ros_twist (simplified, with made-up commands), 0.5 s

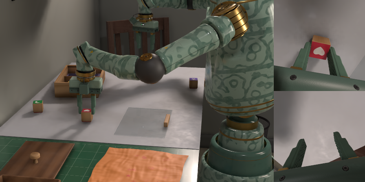R 440 -300 148, 0 0 -100, 94 -34 0, 58. L 569 260 43, 2 -1 -100, -100 -7 -1, 35. Base. Camera 138 1732 650, 16 -93 -33, -99 -16 0

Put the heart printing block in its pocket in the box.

right_twist: {linear: {x: 0.000, y: 0.000, z: 0.000}, angular: {x: 0.00, y: 0.00, z: 0.00}}
right_gripper: {position: 0.058}
left_twist: {linear: {x: -0.024, y: 0.138, z: 0.142}, angular: {x: -0.01, y: 0.00, z: 0.51}}
left_gripper: {position: 0.024}
cmd_vel: {linear: {x: 0.000, y: 0.000}, angular: {z: 0.000}}
